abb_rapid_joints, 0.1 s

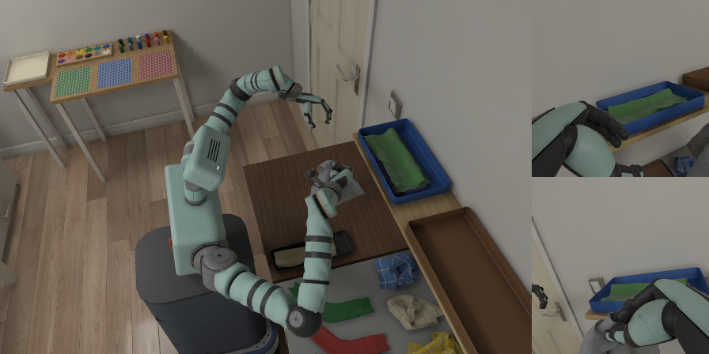R joints 89 75 -38 116 104 -55 108, 491 -72 1262, 2 90 -44, 100 2 8, 0, tips 12 34 105, 18 39 104, 3 38 106. L joints 100 71 -36 106 117 -91 103, 502 116 1272, 9 -60 -79, -99 0 -12, 33, tips 13 -17 104, 18 -62 105, 4 -62 105. Torso joints 202. Base. Camera 181 -884 2262, 8 64 -76, 97 -22 -9
T_ROB_R: MoveAbsJ [89.4,75.0,-37.5,115.8,104.0,-55.2,107.9], vmax, fine, tool0;
T_ROB_R: g_MoveTo 0.0;
T_ROB_R: Set_thumb [12.0,34.3,105.3];
T_ROB_R: Set_index [18.3,39.0,104.5];
T_ROB_R: Set_middle [2.6,38.5,105.6];
T_ROB_L: MoveAbsJ [99.9,70.7,-36.4,106.0,116.7,-91.5,102.7], vmax, fine, tool0;
T_ROB_L: g_MoveTo 32.8;
T_ROB_L: Set_thumb [12.8,-16.7,104.2];
T_ROB_L: Set_index [18.0,-62.0,105.4];
T_ROB_L: Set_middle [3.6,-62.0,105.3];
Set_torso [201.7];
Set_base [0.0,0.0,0.0];

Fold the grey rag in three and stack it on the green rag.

T_ROB_R: MoveAbsJ [93.6,74.7,-39.2,116.4,100.3,-60.0,108.3], vmax, fine, tool0;
T_ROB_R: g_MoveTo 0.4;
T_ROB_R: Set_thumb [15.0,58.3,94.4];
T_ROB_R: Set_index [15.4,25.2,97.2];
T_ROB_R: Set_middle [4.2,31.0,101.0];
T_ROB_L: MoveAbsJ [97.6,71.4,-35.3,106.9,116.3,-89.1,102.4], vmax, fine, tool0;
T_ROB_L: g_MoveTo 32.6;
T_ROB_L: Set_thumb [12.7,-16.8,104.2];
T_ROB_L: Set_index [18.0,-62.3,105.2];
T_ROB_L: Set_middle [3.3,-62.6,105.2];
Set_base [-0.1,0.0,0.0];
